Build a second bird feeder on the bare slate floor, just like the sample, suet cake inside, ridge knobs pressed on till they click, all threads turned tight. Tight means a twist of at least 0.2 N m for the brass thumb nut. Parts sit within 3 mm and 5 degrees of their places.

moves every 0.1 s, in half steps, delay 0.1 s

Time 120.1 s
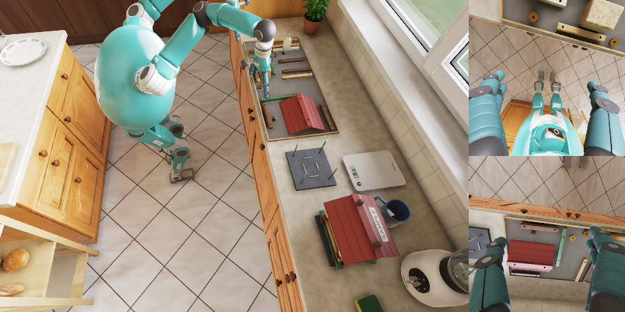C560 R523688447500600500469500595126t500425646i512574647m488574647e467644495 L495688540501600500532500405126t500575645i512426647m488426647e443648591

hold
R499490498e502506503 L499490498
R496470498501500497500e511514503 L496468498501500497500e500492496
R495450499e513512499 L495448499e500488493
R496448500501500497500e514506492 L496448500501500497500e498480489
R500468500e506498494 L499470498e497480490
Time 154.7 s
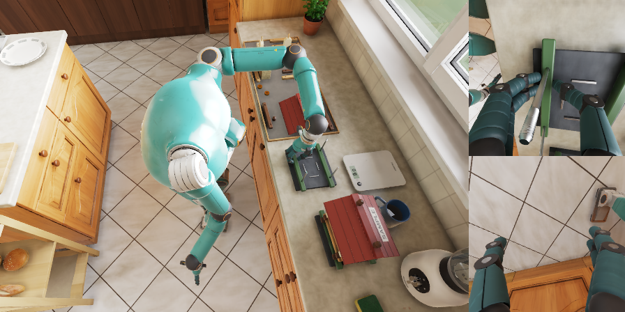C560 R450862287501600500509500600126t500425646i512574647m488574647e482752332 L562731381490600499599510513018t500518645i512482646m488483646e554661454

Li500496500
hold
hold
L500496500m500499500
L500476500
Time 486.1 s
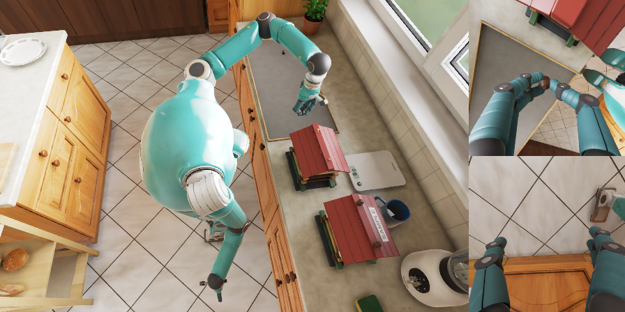C560 R476862268501600500487500599126t500425646i512574647m488574647e499753319 L566694414500600500417500445005t500511645i512487647m488490646e528645478

L523458417500492500500
L529474430499494498500
L527486447499496498500
L520494467
L511498487
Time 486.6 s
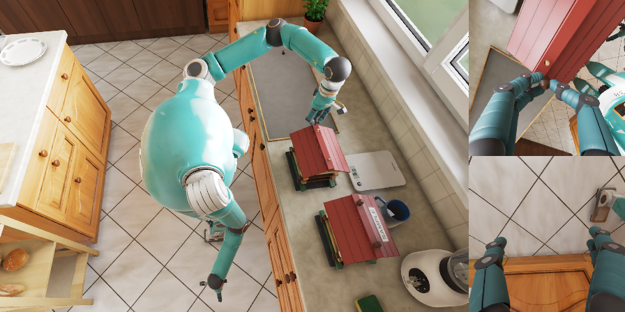C560 R476862268501600500487500599126t500425646i512574647m488574647e499753319 L572683394500600500421499439005t500511645i512487647m488490646e536639458

hold
Lt500481491i500519491
L498500501
L500502496501500497500
L503504489503500494500
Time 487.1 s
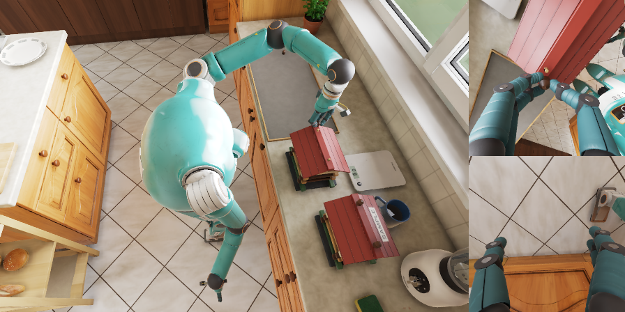C560 R476862268501600500487500599126t500425646i512574647m488574647e499753319 L573683392500600500421500439005t500511645i512487647m488490646e536639456

L505506485502500492500
L506506487502500492500
L505506493
L501506497
L500508500
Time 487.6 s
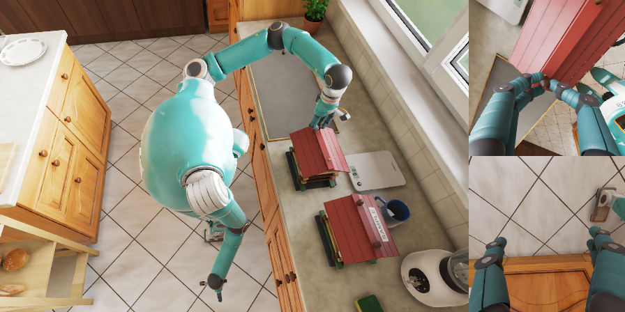C560 R476862268501600500487500599126t500425646i512574647m488574647e499753319 L574684389506600502421506439005t500511645i512487646m488490646e536639454

L500508500
L500508500
L500508500
L500510500
L500510500
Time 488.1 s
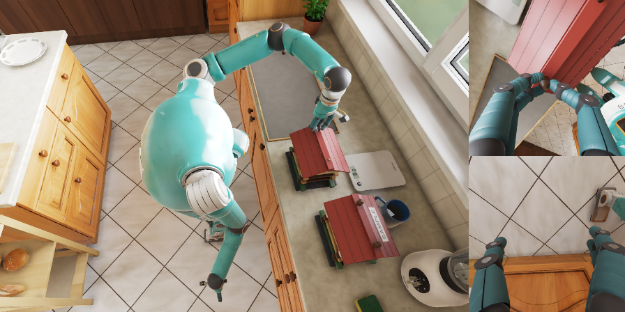C560 R476862268501600500487500599126t500425646i512574647m488574647e499753319 L574686389506600501421505439005t500511645i512487646m488490646e537640454

L500508500
hold
hold
Lt500486493i500515494m500510496
Lt500495498i500505498m500503499
Lt500501500i500499500m500499500
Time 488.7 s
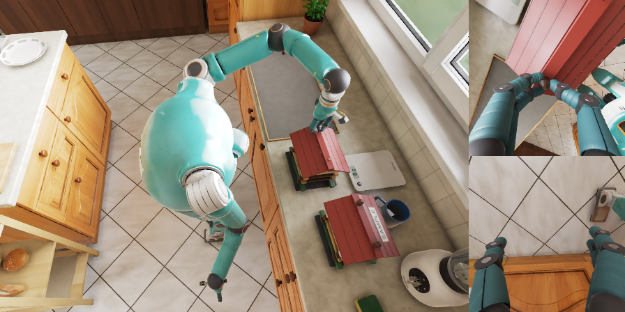C560 R476862268501600500487500599126t500425646i512574647m488574647e499753319 L574688389506600501421505439006t500512645i512487647m488490646e537640454

Lt500502500i500498500m500498500
Lt500503500i500497500m500497500
Lt500504500i500496500m500496500
Lt500506500i500495499m500494500
Li500497499
Li500499500
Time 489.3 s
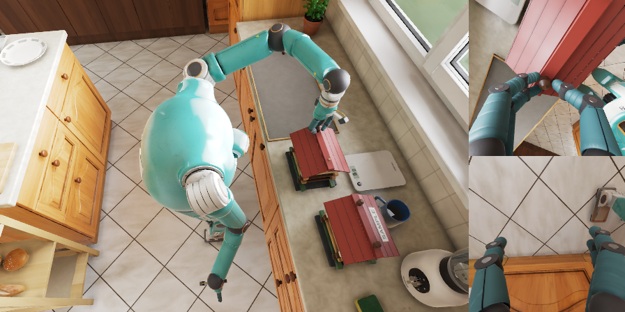C560 R476862268501600500487500599126t500425646i512574647m488574647e499753319 L574688389506600501421505439018t500518645i512481646m488484646e537640454

hold
L500498500
L501488502499500505500
L501478502497500511500
L506472503498500508500
L511470507
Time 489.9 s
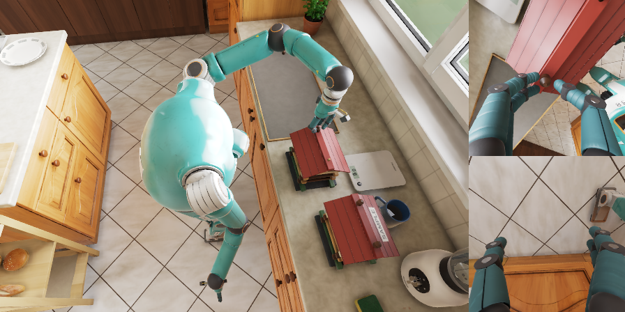C560 R476862268501600500487500599126t500425646i512574647m488574647e499753319 L574686389502600500421502439021t500520645i512481647m488482646e537640453

L520480514
L525492520
L521504516
L508508507
L500510500
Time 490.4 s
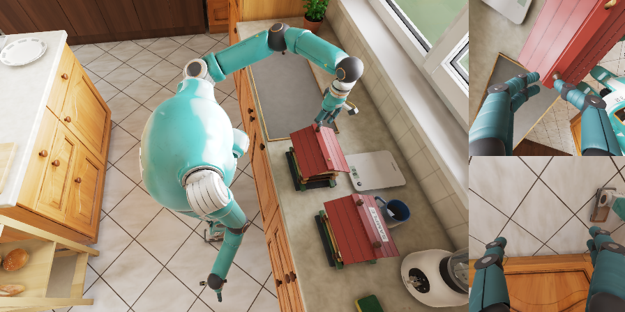C560 R476862268501600500487500599126t500425646i512574647m488574647e499753319 L579682393500600500421500439021t500520645i512481647m488482646e537639453

L499512498
L500518500t500501501m500499501
L501522502
Lt500504502
L503518501
